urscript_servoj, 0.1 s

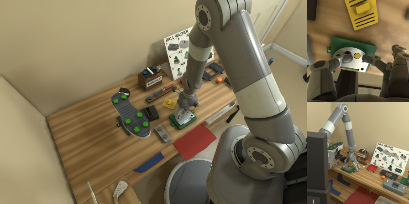R joints 23 43 -16 129 46 17 18, 366 -242 38, 0 0 -100, -30 -96 0, 24, tips 0 -26 158, 30 103 172, 0 22 160, -30 106 171. Torso joints 846. Base. Camera 271 315 875, 28 -52 -81, -88 -48 0
servoj([0.4006, 0.7492, -0.2860, 2.2512, 0.8113, 0.2942, 0.3150])
rq_move(215)
set_thumb([0.000, -0.026, 0.158])
set_index([0.030, 0.103, 0.172])
set_middle([0.000, 0.022, 0.160])
set_ring([-0.030, 0.106, 0.171])
set_torso([0.846])
set_base([0.000, 0.000, 0.0000])

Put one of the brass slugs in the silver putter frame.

rq_move(209)
set_thumb([0.000, -0.027, 0.158])
set_index([0.030, 0.122, 0.160])
set_middle([0.000, 0.024, 0.160])
set_ring([-0.030, 0.122, 0.159])
set_base([0.000, 0.000, -0.0003])
